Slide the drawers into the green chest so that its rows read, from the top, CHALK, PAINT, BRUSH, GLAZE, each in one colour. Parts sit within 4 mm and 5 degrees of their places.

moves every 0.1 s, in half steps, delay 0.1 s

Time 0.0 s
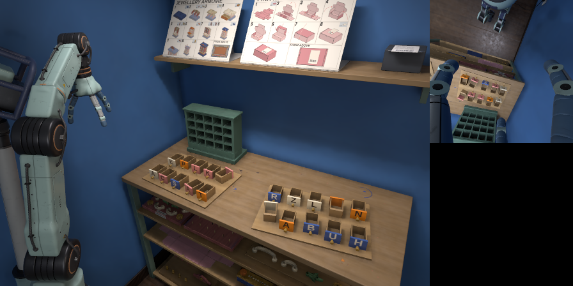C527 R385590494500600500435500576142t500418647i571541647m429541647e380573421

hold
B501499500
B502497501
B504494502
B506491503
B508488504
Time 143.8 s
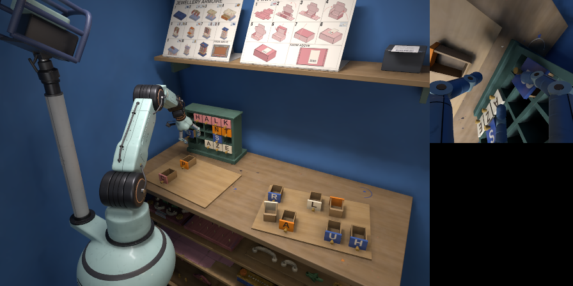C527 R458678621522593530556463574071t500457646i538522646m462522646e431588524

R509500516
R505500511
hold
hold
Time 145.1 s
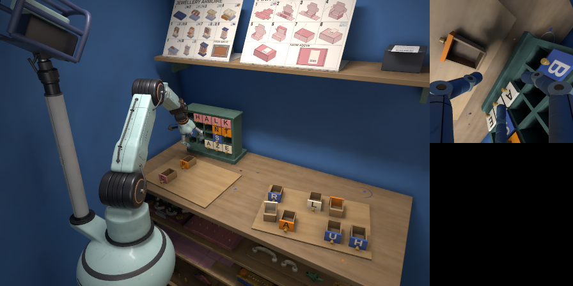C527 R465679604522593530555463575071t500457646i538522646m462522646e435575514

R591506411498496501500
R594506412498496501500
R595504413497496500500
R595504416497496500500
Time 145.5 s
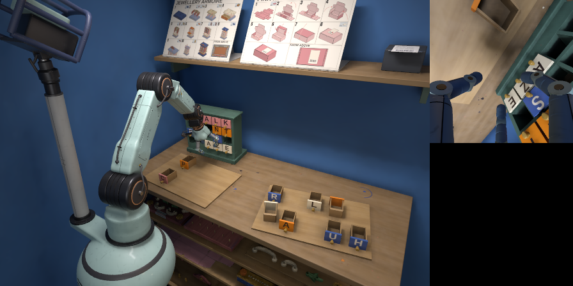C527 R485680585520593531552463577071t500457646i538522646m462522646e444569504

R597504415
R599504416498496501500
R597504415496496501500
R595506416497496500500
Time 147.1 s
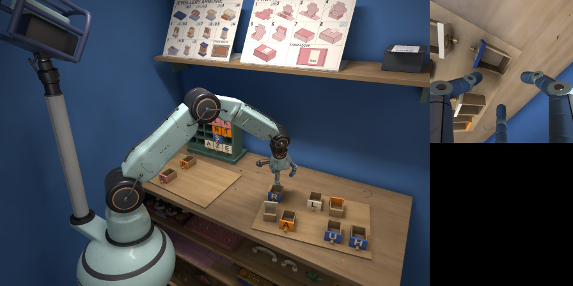C527 R567684511514595529543468585071t500457646i538522646m462522646e487582472

R594508415499496498500
R590512417
R585518426499498498500
R563524444499498498500
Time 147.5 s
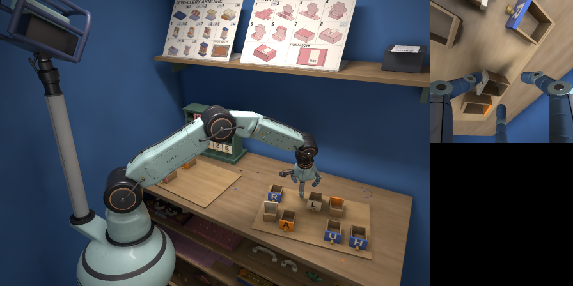C527 R587686493513595528541469586071t500457646i538522646m462522646e498597463

R535526470
R513520488500500500500
R503510498
hold
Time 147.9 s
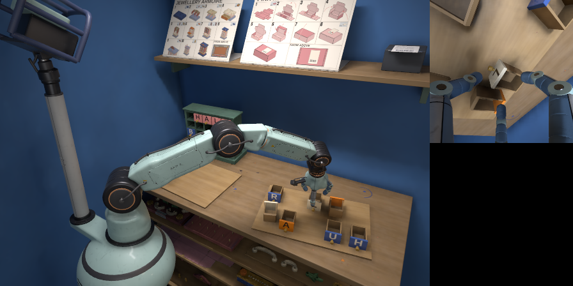C527 R592690489513595528540469586071t500457646i538522646m462522646e502604461

hold
hold
R501518502
R504538502499498498500
R504550502
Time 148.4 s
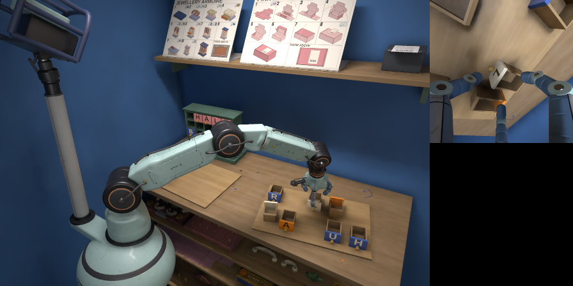C527 R592693489513595528540469586071t500457646i538522646m462522646e503606461

R503548500
R500538500
R500524500
R500512500
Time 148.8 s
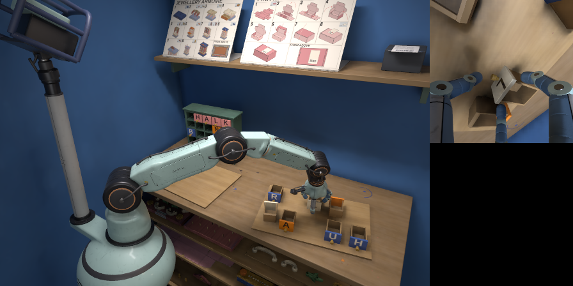C527 R592702489513595528539469587071t500457646i538522646m462522646e504611461

hold
R500500500
Rt500511500i490494500m510494500
hold
Rt500512500i490494500m510494500
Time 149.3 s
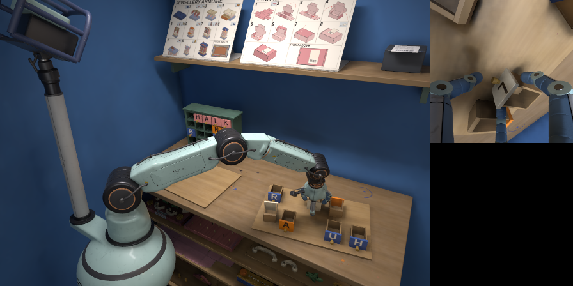C527 R592703489513595528539469587062t500462646i534520647m466519647e504611461

Rt500512500i501501500m499501500
Rt500511500
Rt500512500
Rt500512500
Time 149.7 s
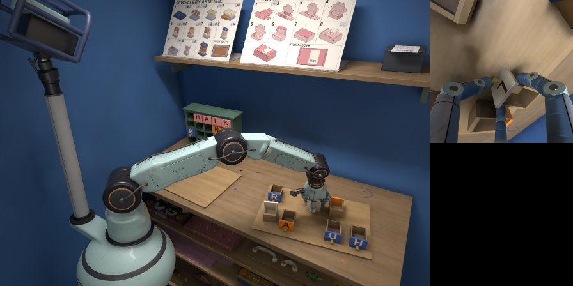C527 R592703489513595528539469587051t500477646i533519647m466518647e504611461

Rt500512500
Rt500502499i493496499m507496499
Rt500506496i484491496m517491496
Rt500510493i476487492m524487492
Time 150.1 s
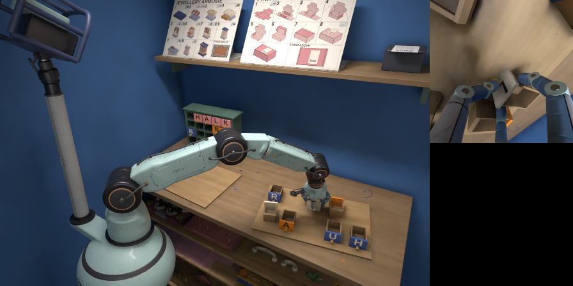C527 R592703489513595528539469587042t500487646i532518647m467518647e504611461

Rt500512493i475487491m525488491
Rt500508496i476490491
Ri476491491
Ri476492491
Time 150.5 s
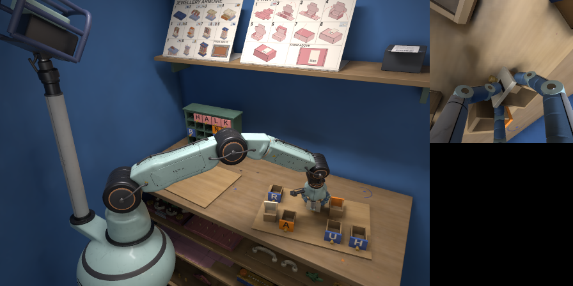C527 R592703489513595528539469587035t500492643i531513646m469513646e504611461

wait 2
R500482500
R497462502
R483442515
R462436530
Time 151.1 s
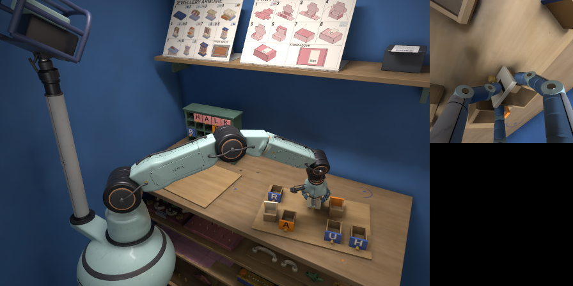C527 R591696490514595528539469587035t500492643i531513646m469513646e502605462

R435448550500502500500m524492491
R413468568500504500500t500506496i475493491
R400484577498504501500
R399492578
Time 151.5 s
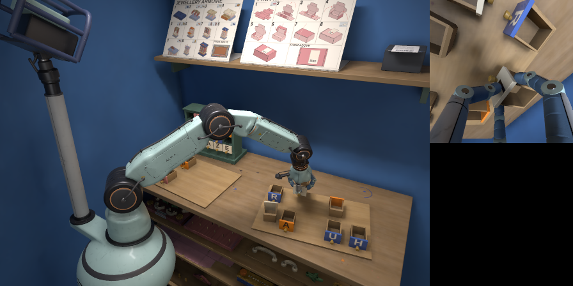C527 R574688504515595527541469586035t500492643i531513646m469513646e491587469

R400498577501502502500
R400500577501504502500t500506497
R400500577
R399500578500502500500
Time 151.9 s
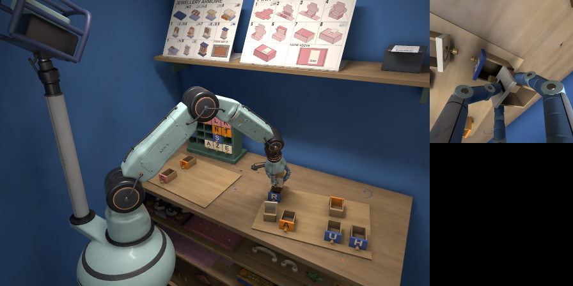C527 R552688521515595527543469585035t500491643i531513646m469513646e479576478

R400500577500502500500m525493491
R400500577501504502500
R400500577
R402500576500502500500
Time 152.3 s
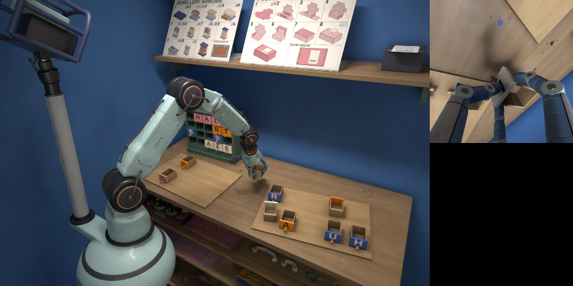C527 R530688538516595527545469584035t500491643i531513646m469513646e468570486

R400500577500502500500
R399500578501504502500i475493491
R400500577
R399500578500502500500
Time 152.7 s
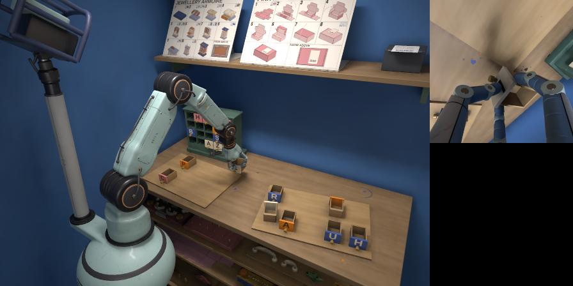C527 R509688554517595526547469583035t500491643i531513646m469513646e457567493

R399500578500502500500
R400500577501504502500
R398502577501504502500
R398502577501504502500
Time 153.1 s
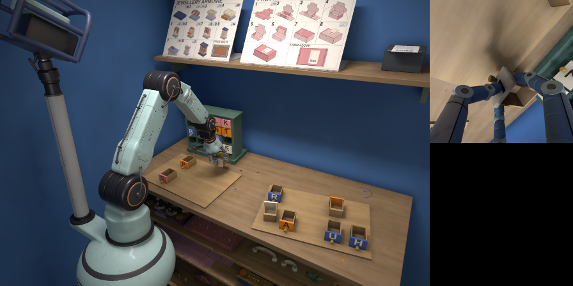C527 R487689571518595525549469582035t500491643i531513646m469513646e447568501

R399500578i474494491
R400500580500502500500
R405502584500504500500
R412500586501504502500m526494491
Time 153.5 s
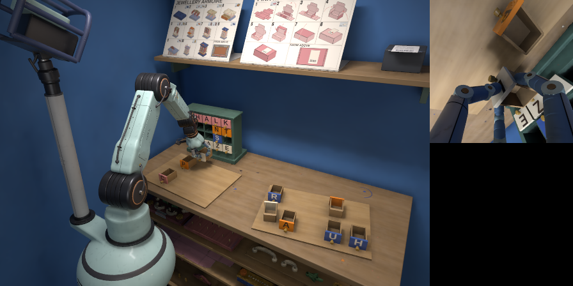C527 R466689589519595525551469580035t500492643i531514646m469513646e437572511

R431500589
R456500586501502502500
R485502565
R508500539t500505498
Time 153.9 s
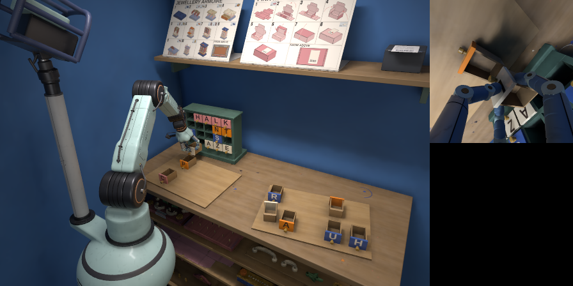C527 R456689606519595524553470579035t500492643i531514646m469513646e432582520

R513500518
R506500505
R501498502502500499500t500505497
R500498500
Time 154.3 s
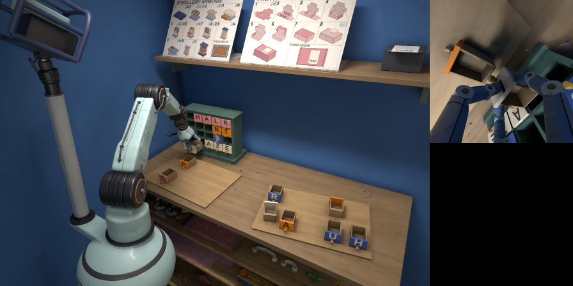C527 R457689609519595525553469579035t500492643i531514646m469513646e433583521

hold
hold
R506500508502498499500
R513498518m526494490
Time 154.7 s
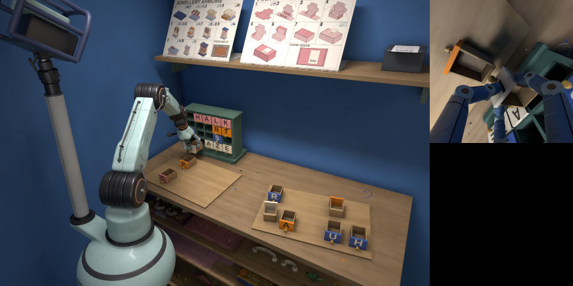C527 R458689609519595525552468579035t500492643i531514646m469513646e433584521

R518500524500500497500
R520500528
R520500530m526495490
R517500527
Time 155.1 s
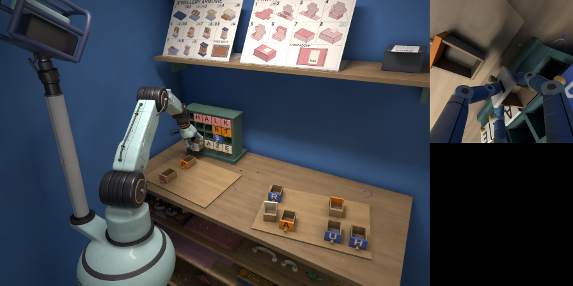C527 R462688615520595525552468579035t500492643i531514646m469514646e434589524

R512502516
hold
hold
hold
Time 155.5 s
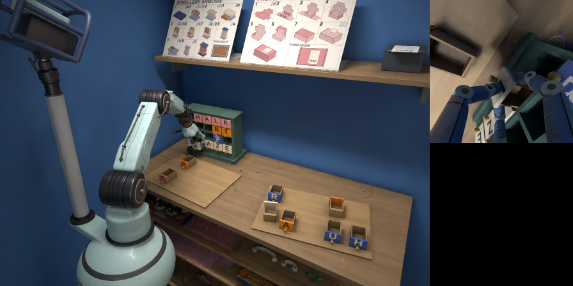C527 R463689617520595526552468579035t500492643i531514646m469514646e435591525

Rt500503499i481493494m520495494
Rt500501499i493498498m507498498
Rt500499500i501501500m499501500
Rt500497500i502502500m497502500
Rt500495500i504503500m496503500
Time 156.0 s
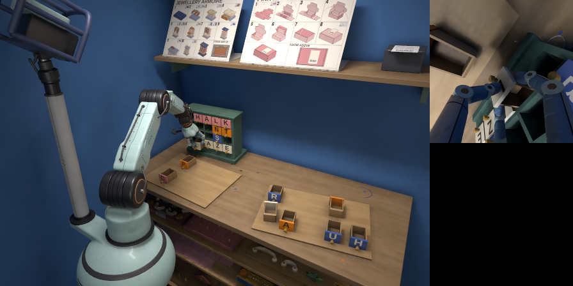C527 R463689617520595526552468579038t500490643i533514647m468514647e435591525

Rt500472503i513511500m487510500
Rt500470503i513511500m487511500
Rt500475502i506507500m493507500
Ri498501500m502501500
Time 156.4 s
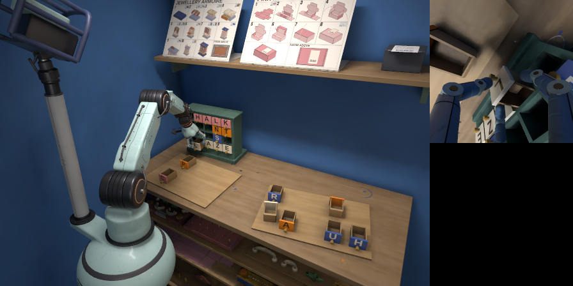C527 R463689617520595526552468579074t500464646i544523647m456524647e435591525

Ri495499500m507497500
Rt500498501i495499500m506497500
Ri496498500
R499500498i498499500
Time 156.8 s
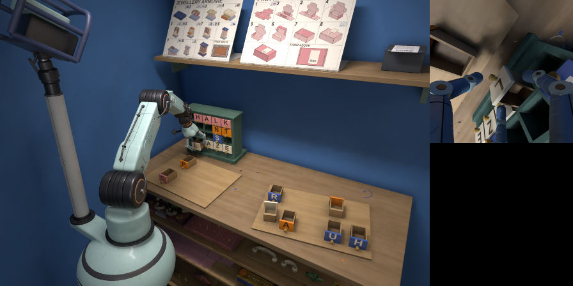C527 R463689617520595526552467579072t500457647i539523647m461522647e435591525

R493500490
R486500481
R480500472
R479500468
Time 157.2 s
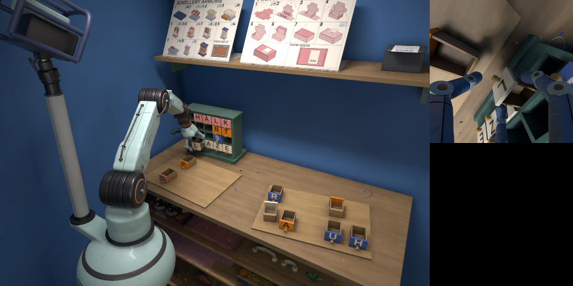C527 R461689614520594526551467579071t500457647i538522647m462522647e434587523

R492504461503502500500
R509510461506506501500
R525516467506508501500
R534516478506508498500
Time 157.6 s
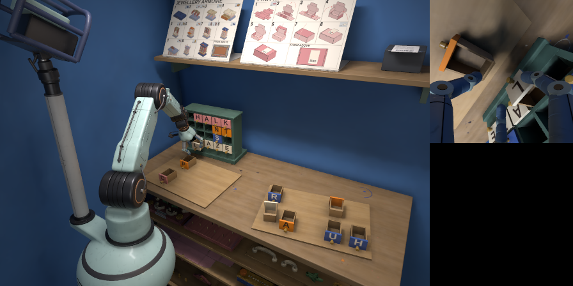C527 R461690606521594528554465577071t500457647i538522647m462522647e434582519

R531506502
R526494523
R523494535
R521500536
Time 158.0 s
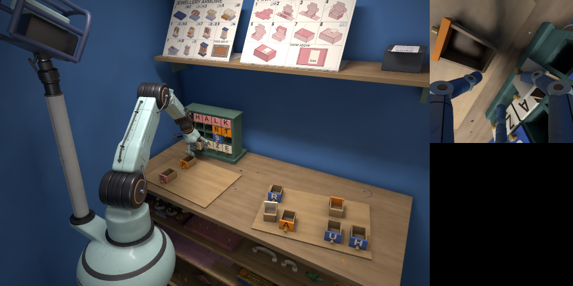C527 R467691608522593529555463575071t500457647i538522647m462522647e437585521

R519502533
R517502527
R511502519
R509502513
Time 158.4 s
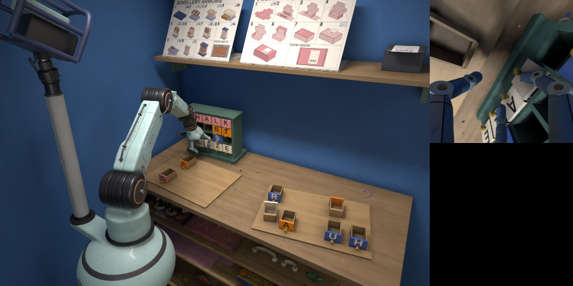C527 R471691615522593529556463575071t500457647i538522647m462522647e439590524

R505500506
hold
Ri500503500
hold
R499502498500502500500i500504500
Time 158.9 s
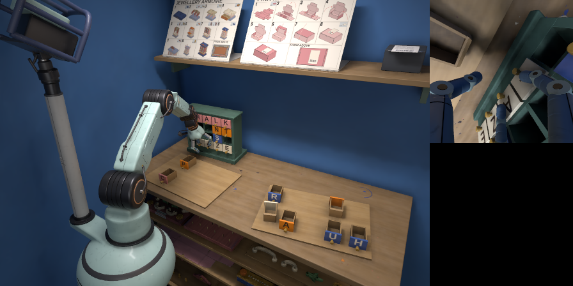C527 R472691616522593530555463575070t500457647i538519647m462522647e439591524

R489502485i500505500
R483500466
R495498432i500501500
R515496402498498501500i500499500
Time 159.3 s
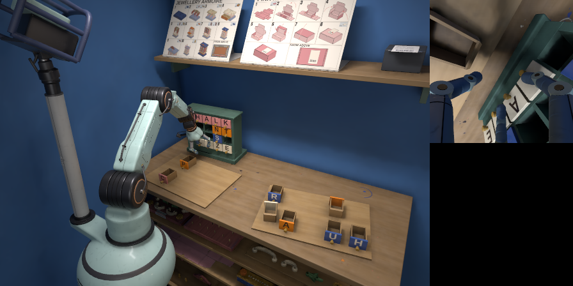C527 R470691608523593530556463574072t500457647i538524647m462522647e438584520

R543496392
R564496391498498501500
R576496393498496501500i500499500
R581496397498496501500
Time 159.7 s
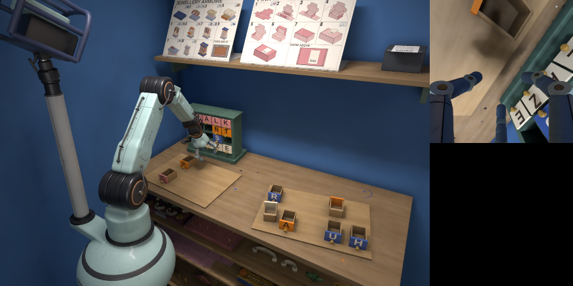C527 R482690584521593530554463576071t500457647i538522647m462522647e444572508

R582496398497496500500
R584498397497496500500
R584498397
R585496399497496500500
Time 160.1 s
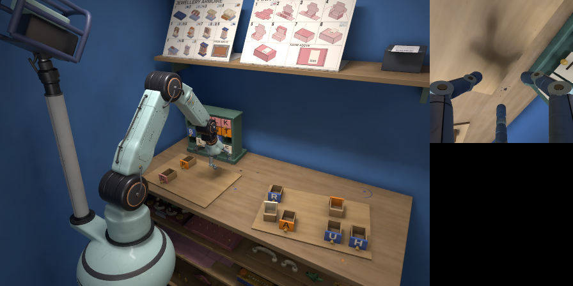C527 R500690562520593530552464577071t500457647i538522647m462522647e453567496

R584496397
R582496398497496500500
R584496397497496500500
R582498396497496502500
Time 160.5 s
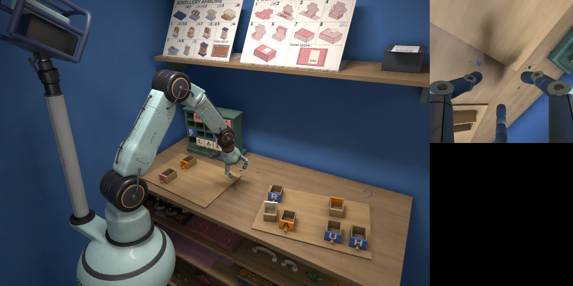C527 R518689540519594530550465579071t500457647i538522647m462522647e461565486

R582498396498496501500
R582498398497496500500
R582498398497496500500
R582498398497496500500
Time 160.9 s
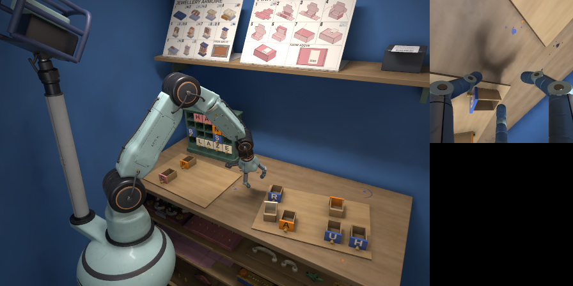C527 R535688518517594530548466581071t500457647i538522647m462522647e470566476

R584498397497496500500
R582498398497496500500
R582496398497496500500
R582496398
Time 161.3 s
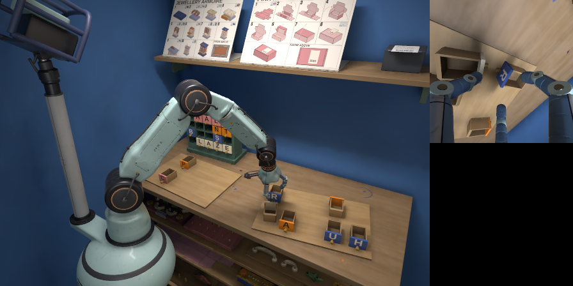C527 R553687496515594529545467583071t500457647i538522647m462522647e479571465

R582498398498496501500
R582498398
R582498398499496498500
R582498398499496498500
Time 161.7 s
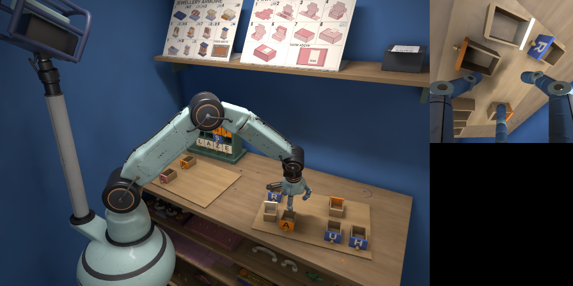C527 R571686473514595529543468584071t500457647i538522647m462522647e490580454

R582498398497496500500
R582502401
R576508408499498498500
R568514416499498498500
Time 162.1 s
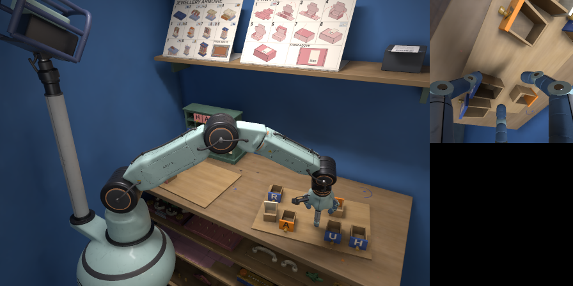C527 R588687452513595528541469586071t500457647i538522647m462522647e500596442

R546520444499498498500
R523524474
R507514493
hold
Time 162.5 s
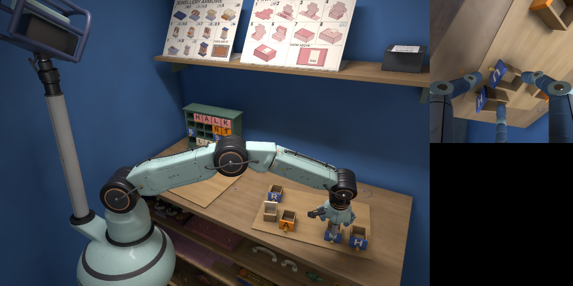C527 R594691444513595528540469586071t500457647i538522647m462522647e504607438

hold
hold
R504518502
R504536502
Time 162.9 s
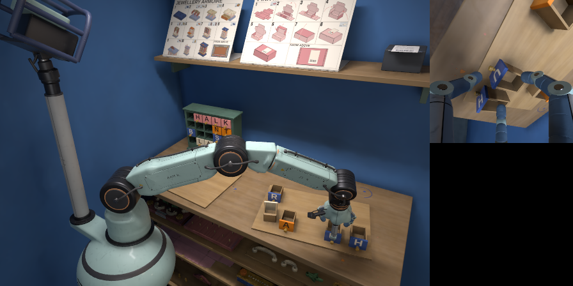C527 R594692444513595528540469586071t500457647i538522647m462522647e504608438

R504548502500498500500
R503546500
R500536500
R500524500
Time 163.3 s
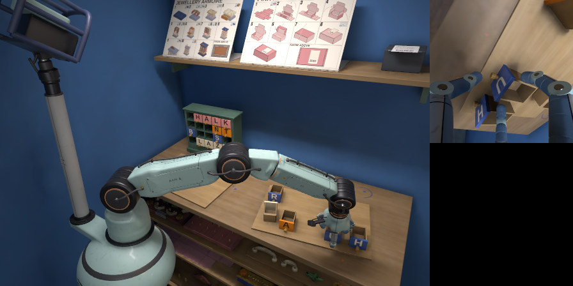C527 R595702444513595528539469587071t500457647i538522647m462522647e506613437

R500514500
hold
hold
Rt500507500i495497500m505497500
Rt500513500i490494500m511494500
